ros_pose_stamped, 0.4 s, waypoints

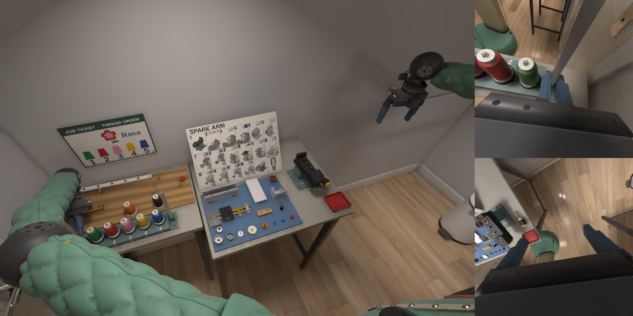R 754 -341 1189, 0 0 -100, 0 -100 0, 110. L 567 898 925, -78 -15 -61, -19 98 0, 11. Base. Camera 125 361 1722, 68 -9 -73, -13 -99 0
right_pose: {position: {x: 0.7544, y: -0.3408, z: 1.1893}, orientation: {x: 1.000, y: 0.000, z: -0.001, w: 0.001}}
right_gripper: {position: 0.1100}
left_pose: {position: {x: 0.5666, y: 0.8984, z: 0.9248}, orientation: {x: 0.086, y: -0.893, z: 0.041, w: 0.440}}
left_gripper: {position: 0.0111}
base: {forward: 0.0000, left: 0.0000, turn_left: 0.000}

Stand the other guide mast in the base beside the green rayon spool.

right_pose: {position: {x: 0.7548, y: -0.3407, z: 1.1891}, orientation: {x: 1.000, y: 0.000, z: -0.001, w: 0.000}}
left_pose: {position: {x: 0.5666, y: 0.8983, z: 0.9161}, orientation: {x: 0.086, y: -0.893, z: 0.041, w: 0.440}}
left_gripper: {position: 0.0003}
base: {forward: 0.0001, left: 0.0000, turn_left: 0.000}
